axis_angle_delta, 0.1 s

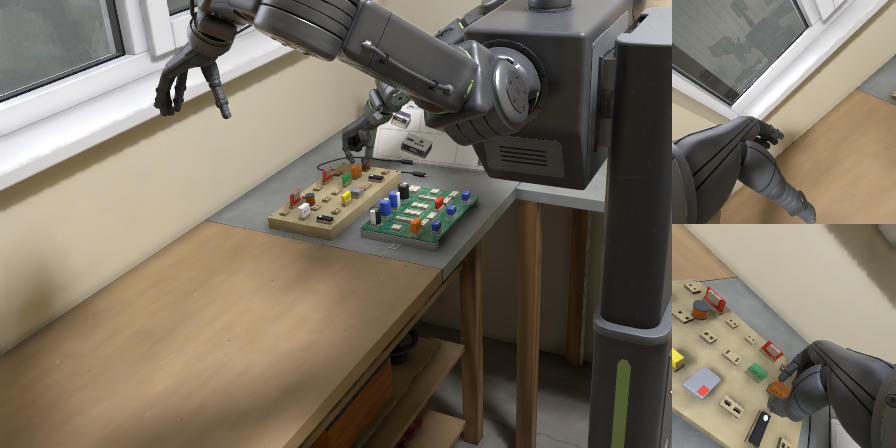R 594 -342 83, -1 1 -100, 100 0 -1, 12, tips 12 22 104, 13 56 105, 6 36 63, -8 34 55, -18 33 50. L 503 266 416, 0 0 -100, -100 0 0, 81, tips 13 10 103, 18 -89 104, 3 -90 105, -11 -90 102, -24 -88 86. Base. Camera -308 1170 796, 49 -75 -44, -86 -51 -9

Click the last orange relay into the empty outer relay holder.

right position: 1.9 -1.4 0.0; rotation: -0.59 -0.78 -0.20 0.5; thumb: 0.0 0.0 0.0; index: 0.0 0.0 0.0; middle: 0.0 0.0 0.0; little: 0.0 0.0 0.0
left position: 0.0 0.0 0.0; rotation: -0.81 0.59 -0.05 0.1
base: 0.0 0.0 0.0
